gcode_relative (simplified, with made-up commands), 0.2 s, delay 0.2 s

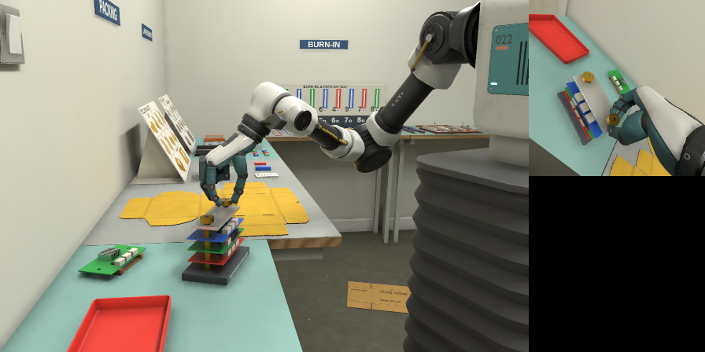R 429 -366 930, -1 -1 -100, 99 -16 -1, 19, tips 16 29 124, 24 64 125, 6 62 125, -10 41 57, -22 40 52. Base. Camera 757 499 1190, -42 -88 -22, -90 43 0

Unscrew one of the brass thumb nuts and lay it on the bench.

G91 G1 X1.0 Y-0.2 Z-0.7 A0.1 B0.0 C17.1 S3.9
M100 (index) -0.9 -1.3 0.1
M100 (ring) -0.9 0.4 -0.3
M100 (little) -0.5 1.4 -1.3
